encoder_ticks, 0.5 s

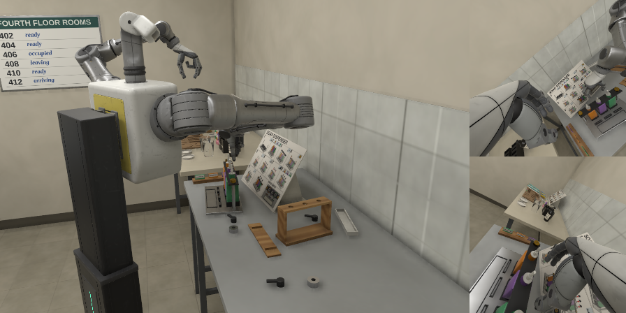R joints 81 27 -89 112 39 -61 76, 557 144 1070, 2 2 -100, 75 66 3, 73, tips 11 6 134, 26 95 136, 7 95 135, -11 44 71. L joints 80 104 -50 113 118 -72 1, 532 419 1405, 0 0 -100, -82 57 0, 33, tips 14 -26 134, 25 -75 136, 7 -75 135, -11 -44 71. Torso joints 863. Base. Camera -466 -1059 1550, 62 73 -30, 75 -66 -3
2969,2357,1030,3326,2488,1355,2916,73,11,6,134,26,95,136,7,95,135,-11,44,71,2958,3226,1482,3332,3386,1233,2055,33,14,-26,134,25,-75,136,7,-75,135,-11,-44,71,863,0,0,2048

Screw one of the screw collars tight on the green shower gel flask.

2946,2600,997,3489,2519,1510,2733,72,11,7,134,26,95,136,7,95,135,-11,44,71,2960,3229,1475,3333,3387,1238,2051,33,15,-25,134,25,-76,135,7,-76,135,-11,-43,71,866,0,0,2048
